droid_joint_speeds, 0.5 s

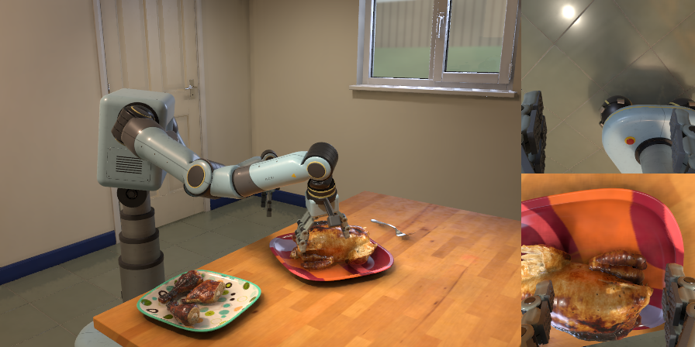R joints 66 45 44 43 -112 -123, 555 -593 844, 11 31 -95, -98 -10 -15, 94. L joints 27 0 93 0 -115 0, 492 241 633, -5 0 -100, 0 -100 0, 104. Torso joints 282. Camera 322 -1674 1303, 7 96 -25, 100 -8 -2

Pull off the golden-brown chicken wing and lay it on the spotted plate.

[0.23, -0.17, -0.64, -0.32, 0.10, -0.18, 0.16, 0.00, 0.00, 0.00, 0.00, 0.00, 0.00, 0.00, 0.000]
